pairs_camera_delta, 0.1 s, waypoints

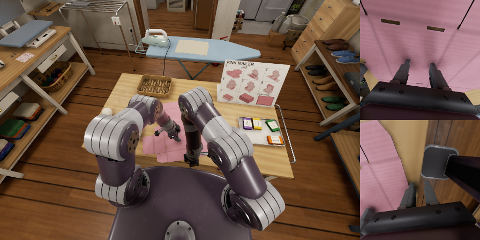R 67 251 833, 0 57 82, 17 81 -57, 24. L -12 104 921, 34 47 81, -12 -84 53, 50. Base. Camera 849, 0 -54 -84

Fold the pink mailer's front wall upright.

R: position x=-2 y=-9 z=+6 rotation rx=+0.2 ry=+0.1 rz=+0.3 grip=+1 | L: position x=+2 y=+6 z=+6 rotation rx=-0.2 ry=-0.5 rz=-0.2 grip=+1 | base forward=+1 left=+0 turn_left=+0.1
